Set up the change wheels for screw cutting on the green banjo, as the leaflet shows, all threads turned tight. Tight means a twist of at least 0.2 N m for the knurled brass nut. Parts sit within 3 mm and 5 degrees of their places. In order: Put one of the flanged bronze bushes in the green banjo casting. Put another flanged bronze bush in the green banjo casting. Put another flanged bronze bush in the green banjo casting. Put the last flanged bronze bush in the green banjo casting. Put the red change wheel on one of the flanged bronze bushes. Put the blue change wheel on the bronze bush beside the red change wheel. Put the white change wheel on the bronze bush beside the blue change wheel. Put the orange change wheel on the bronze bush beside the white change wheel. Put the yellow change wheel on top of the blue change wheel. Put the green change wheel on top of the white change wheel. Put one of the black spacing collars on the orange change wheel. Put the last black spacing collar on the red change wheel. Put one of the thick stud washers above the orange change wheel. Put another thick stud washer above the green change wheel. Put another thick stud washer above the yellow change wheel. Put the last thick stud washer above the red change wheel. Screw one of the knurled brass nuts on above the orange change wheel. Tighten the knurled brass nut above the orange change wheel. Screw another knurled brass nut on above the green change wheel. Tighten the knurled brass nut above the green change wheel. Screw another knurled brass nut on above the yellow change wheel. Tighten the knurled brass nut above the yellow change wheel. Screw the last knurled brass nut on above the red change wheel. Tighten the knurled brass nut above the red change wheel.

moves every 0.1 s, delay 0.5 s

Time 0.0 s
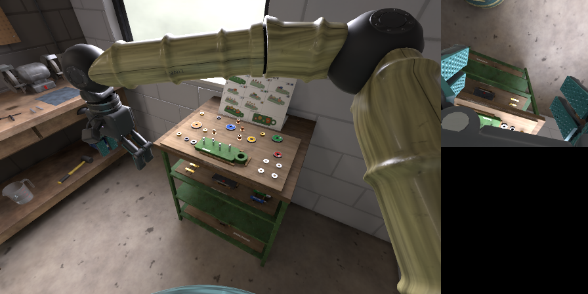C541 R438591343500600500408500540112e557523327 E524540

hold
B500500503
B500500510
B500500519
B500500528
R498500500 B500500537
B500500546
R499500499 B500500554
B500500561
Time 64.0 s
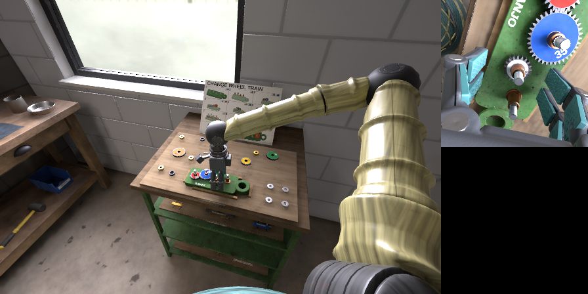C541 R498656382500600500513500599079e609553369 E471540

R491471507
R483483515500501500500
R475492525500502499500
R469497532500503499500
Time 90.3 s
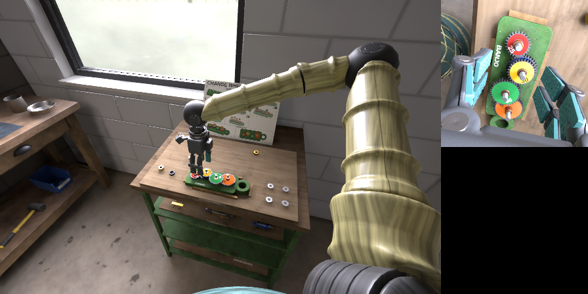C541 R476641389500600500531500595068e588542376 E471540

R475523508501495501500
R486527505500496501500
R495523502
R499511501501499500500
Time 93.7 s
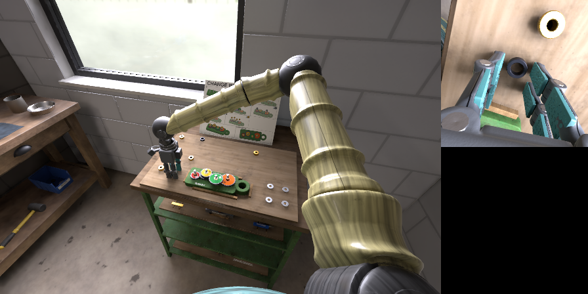C541 R448662398500600500514500599031e555552385 E471540

R500475499
R502465499
R509463498e519485494
R519467495
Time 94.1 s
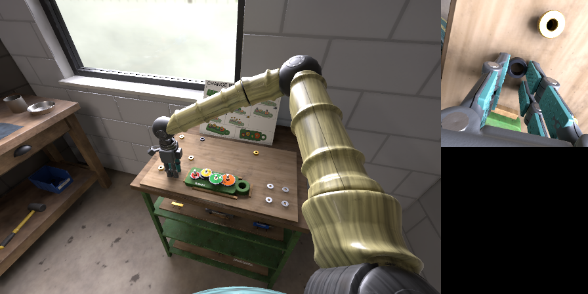C541 R448662398500600500514500599025e556552385 E471540

R530477492
R539486490
R545494488
R548498487
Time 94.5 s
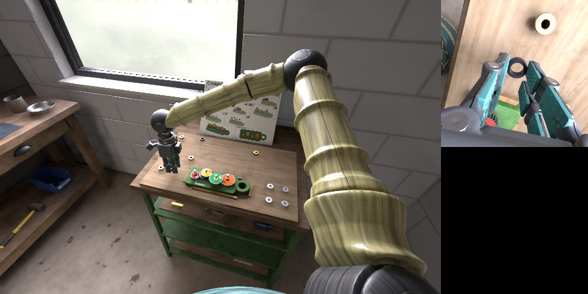C541 R450648398500600501514500599025e561545383 E471540

R549500487
R549500487
R550501487
R549500487e553515479
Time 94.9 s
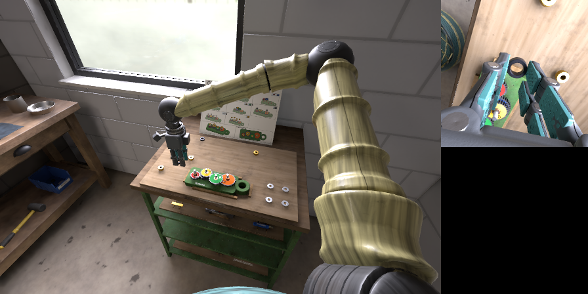C541 R466641394499600501514499599025e578542379 E471540

R548501487
R545501488
R536504490
R525509493
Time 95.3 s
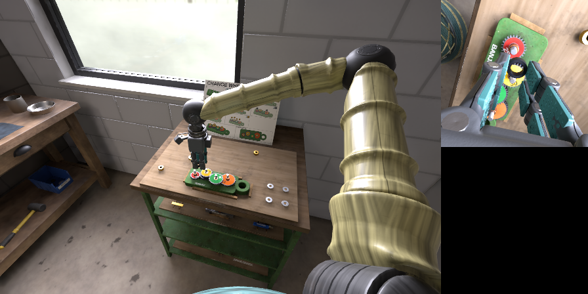C541 R488641388499600500514500599025e601545371 E471540

R514510496
hold
R501501499
hold
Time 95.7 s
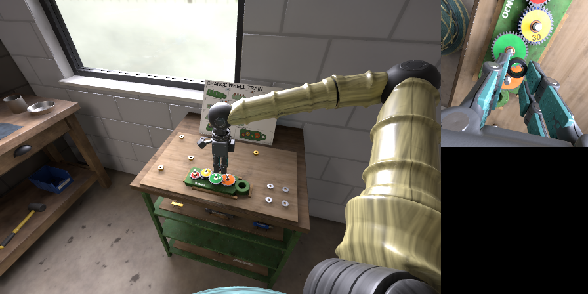C541 R505641384499600500514500599025e621552361 E471540

hold
R499507500
R499513500
R500513500
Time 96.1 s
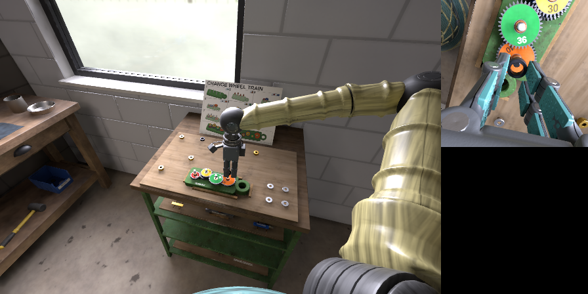C541 R511644382500600500514500599025e624554359 E471540

R500511500
R500508499
R499507499
R499508500
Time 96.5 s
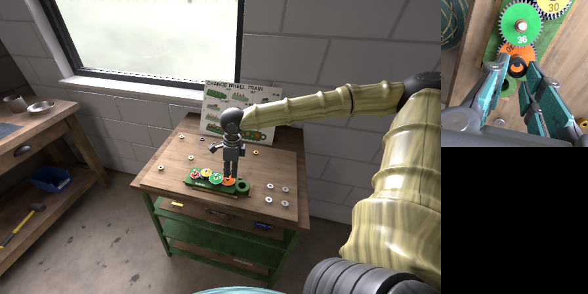C541 R510647382500600500514500599025e623555360 E471540

R500509500
hold
hold
R500502499500500500513
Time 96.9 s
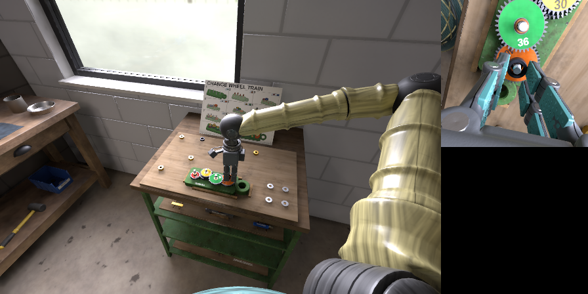C541 R510651382500600500514500599025e623556361 E471540

hold
hold
hold
R499497500
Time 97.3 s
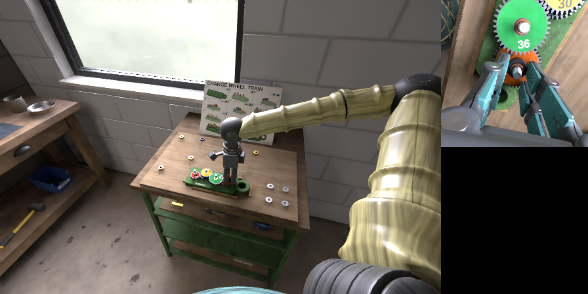C541 R511653383500600500514500599025e622556362 E471540

R499488500
R499478500
R498473504
R495474510
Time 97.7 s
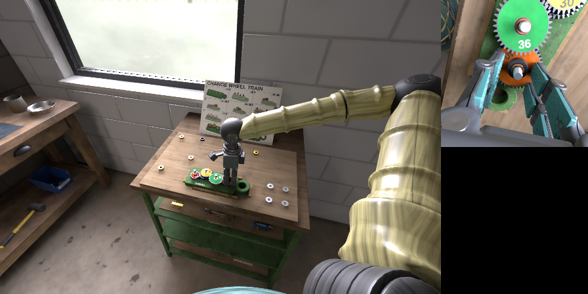C541 R511654382500600500514500599038e622557361 E471540

R489482521500501500500
R484492532e479493513
R480498540500502499500e473492517
R478500545500502500500e469492518
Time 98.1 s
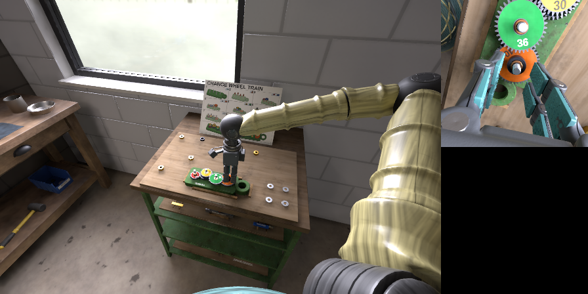C541 R510646383500600500514500599038e623554360 E471540

R477499546500502500500e467493518
R478499546501502500500e467495517
R478500546501502500500e467497516
R478500547501503500500
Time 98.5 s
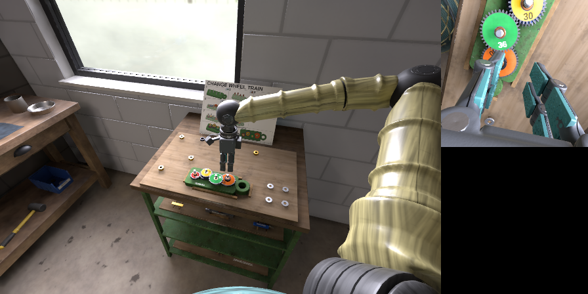C541 R505641394500600500515500599038e615551365 E471540

R477500547
R477500546501502501500
R477500546501502501500
R478500547501502500500
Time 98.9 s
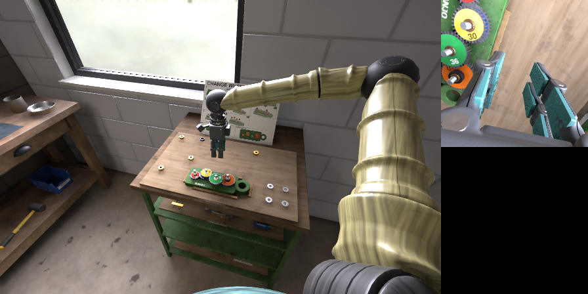C541 R496641414500600499518501598038e600548373 E471540

R478501546501503500500
R478504545
R481511540502502500500
R485520532502502500500
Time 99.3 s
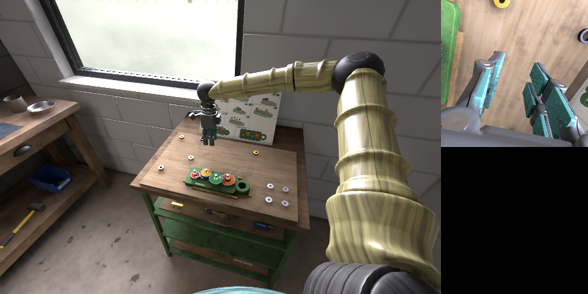C541 R484641437500600499522501598038e583548379 E471540

R491527520
R495529510501501500500
R498518504
hold
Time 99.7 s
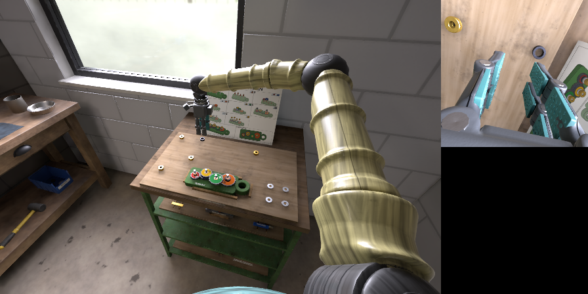C541 R476642455500600499525501597038e565553384 E471540

R500499499
hold
R500502499
R500509499
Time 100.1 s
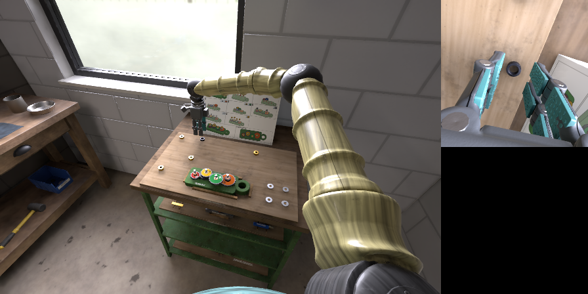C541 R472653463500600499527501596038e557560386 E471540

R500516498
R500518498
R500516499
R500508500
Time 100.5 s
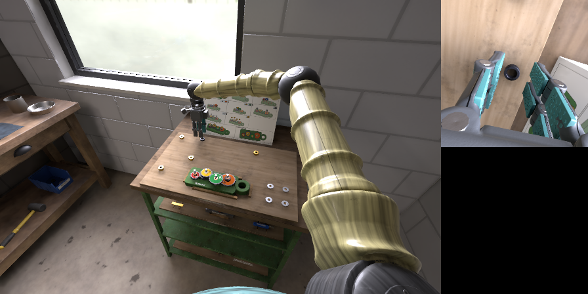C541 R472654463500600500527500596038e558560386 E471540

R500502499
hold
hold
R499500500501500500462
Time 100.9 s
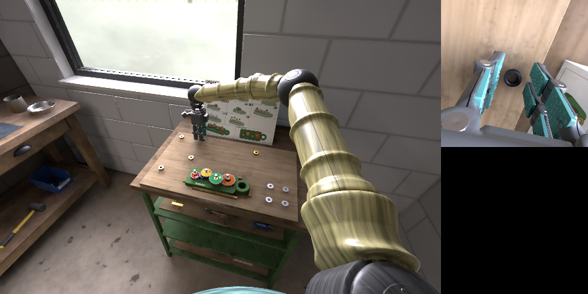C541 R473661462500600500527500596038e557563387 E471540

hold
R500499499500500500500
hold
R500498499
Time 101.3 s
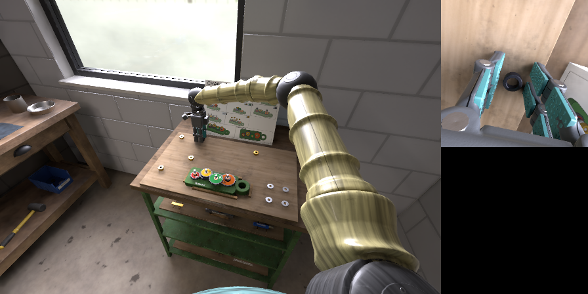C541 R473662462500600500527500596038e557563387 E471540

R499489499
R499478499
R500466497
R500459491
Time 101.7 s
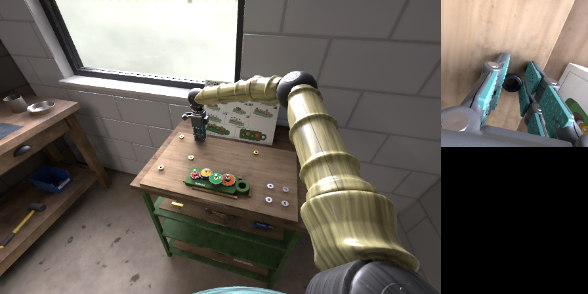C541 R473662462500600500527500596024e557563387 E471540

R499463480
R499473468
R499485457
R498493449
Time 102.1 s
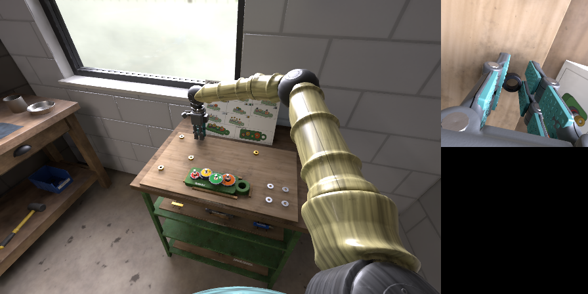C541 R473656462500600501527500596024e559559386 E471540

R498498445
R498499444
R498500445e518494494
R498500446e516496495
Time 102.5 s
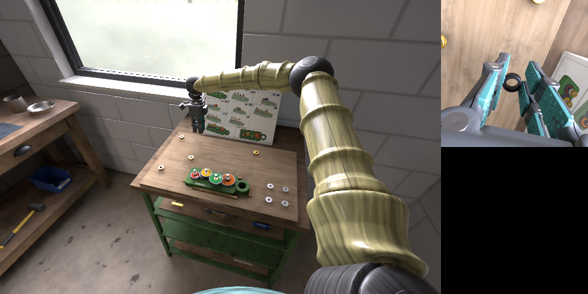C541 R472642452500600501527499596024e568550383 E471540

R498501445
R498500445
R498500447
R498502451
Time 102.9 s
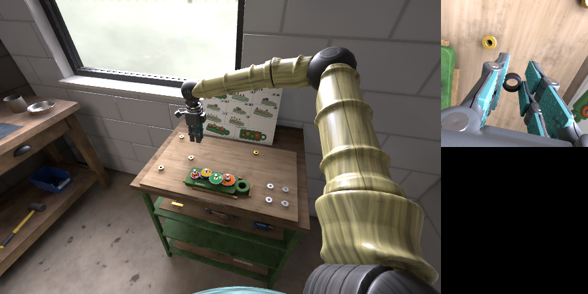C541 R472641425500600501527499596024e577545380 E471540

R498507463
R499511476
R499508488
hold
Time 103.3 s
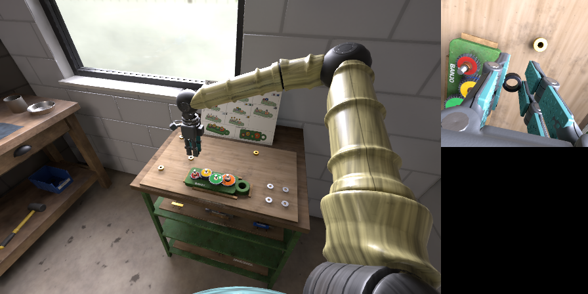C541 R471641404500600501527499596024e582542378 E471540

hold
R500500499
hold
hold
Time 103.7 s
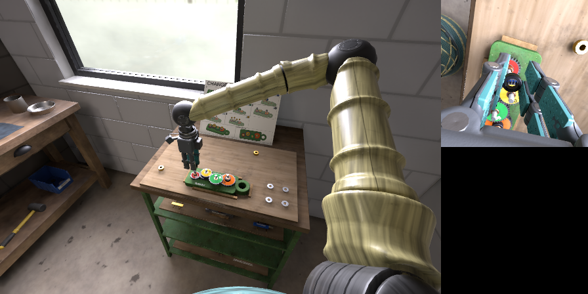C541 R471644390500600501527500596024e581541377 E471540

R499506500
R499512500
R500514500
R500511500
R500508499
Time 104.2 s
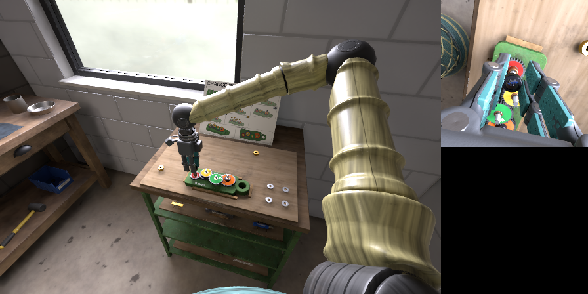C541 R471644390500600500527500596024e581541378 E471540

R499506499
R499508499
R500509500
R500505500
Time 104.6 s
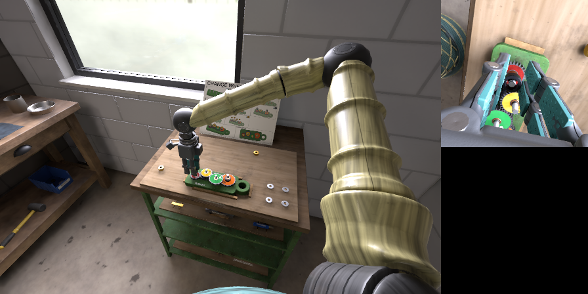C541 R471650390500600500527500596024e580543379 E471540

hold
hold
R500502500500500500513
hold
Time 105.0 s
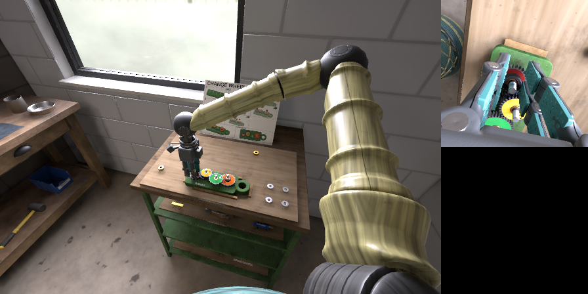C541 R471653390500600500527500596024e579545379 E471540

hold
hold
R500492499
R500481499
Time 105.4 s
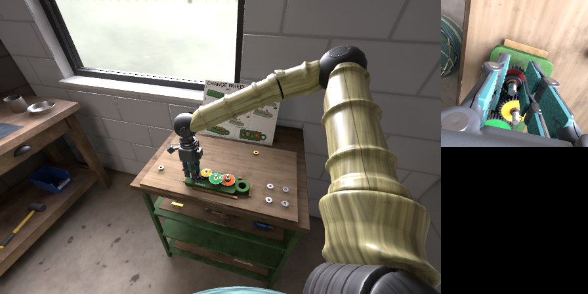C541 R471654390500600500527500596027e579545379 E471540

R503474499e509493495
R508472496
R518478493
R531488489
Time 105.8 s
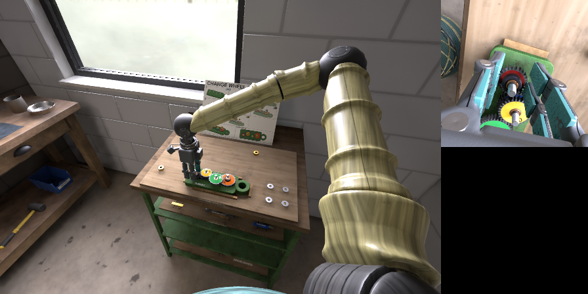C541 R471653390500600500527500596037e579545379 E471540

R541497485
R547500483
R549499482
R550500481
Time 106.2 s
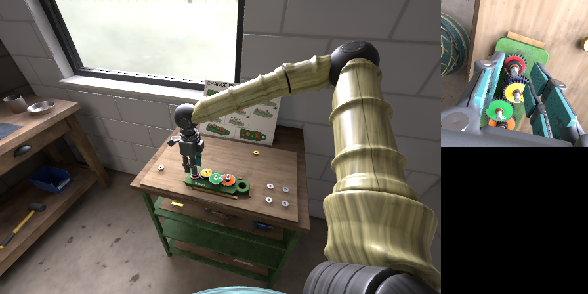C541 R477641388499600501527500596037e587541376 E471540

R550500481e555523471
R550500481e554528468
R550500482e553531464
R551500481e553537459
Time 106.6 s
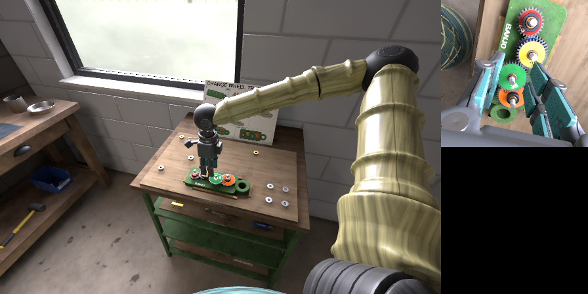C541 R495641381499600501527500596037e608544367 E471540

R549500481e550543456
R546501482
R542505485
R539513486
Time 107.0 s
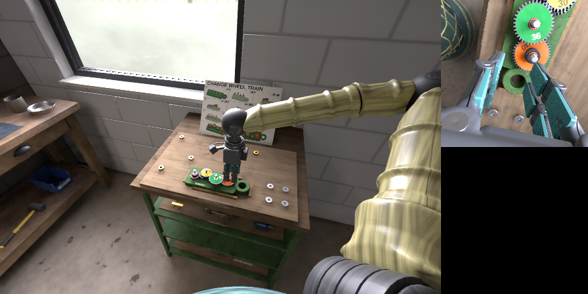C541 R520641372499600501527500596037e633556352 E471540

R534522487
R522528492
R510528496
R503516499
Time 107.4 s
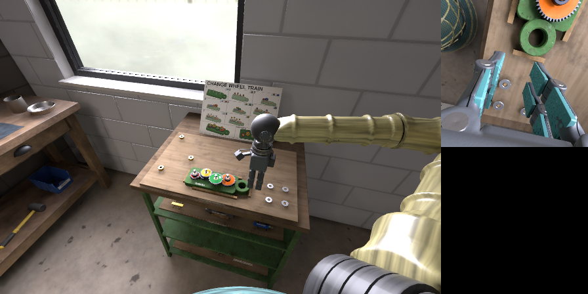C541 R537642366499600501527500596037e653578332 E471540

hold
hold
hold
R499508500
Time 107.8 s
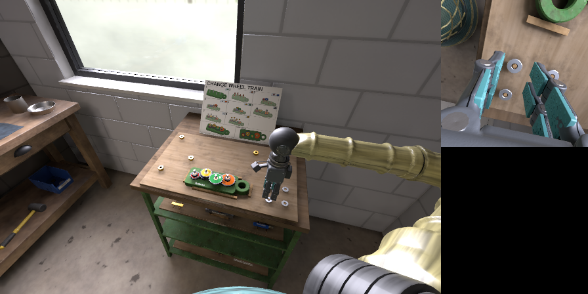C541 R548654362499600500527500596037e660591320 E471540

R499516500
R500517500
R500513500
R500508499
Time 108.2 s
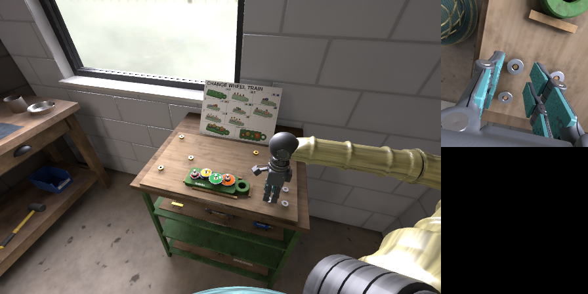C541 R548654362500600500527500596037e661591320 E471540

hold
hold
hold
R499499500500500500479
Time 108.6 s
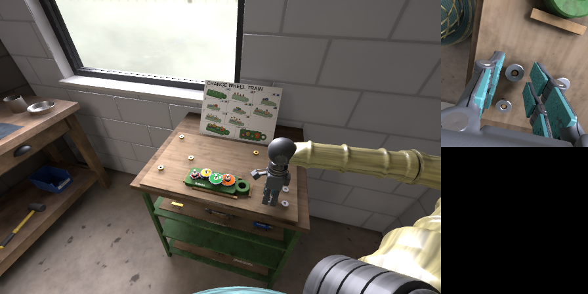C541 R548660362500600500527500596037e660590321 E471540

hold
R500500500
hold
hold
hold
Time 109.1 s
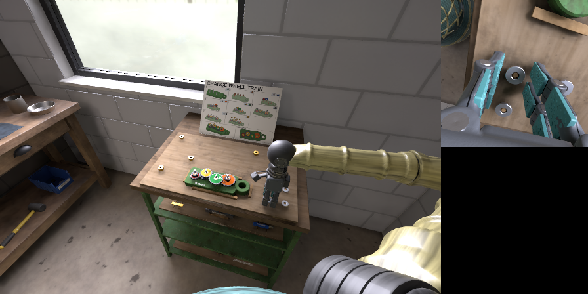C541 R548661362500600500527500596036e660590321 E471540

R499495500
R499486500
R498475500
R495466501
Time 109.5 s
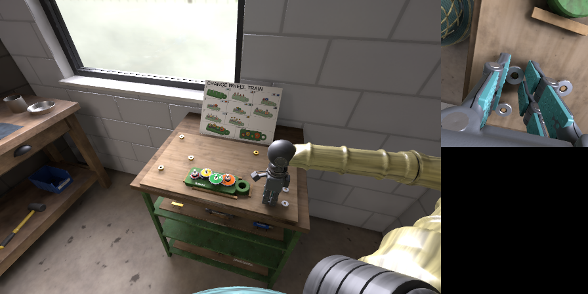C541 R548661362500600500527500596023e660590320 E471540

R488465506
R478471511
R469481516500500499500
R462491519
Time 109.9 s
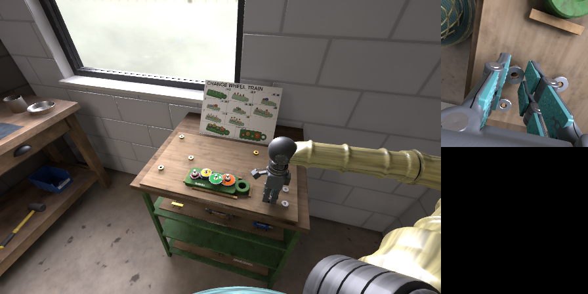C541 R548655362500600500527500596023e660591320 E471540

R458496520
R456498522
R456499523e456464539
R457500522
